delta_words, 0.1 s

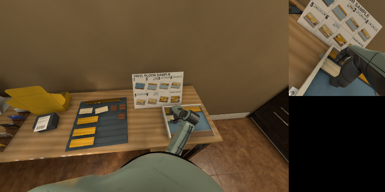R 230 754 440, 0 100 5, -9 -5 100, 62, tips 19 15 149, 31 97 150, 8 96 150, -13 51 69. Base. Head 23 49. Camera 1655, 0 75 66, 100 0 0

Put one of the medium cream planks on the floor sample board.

R right 1 tipleft 1 open 1t500500500i500501500m500501500r500499506 B500500500
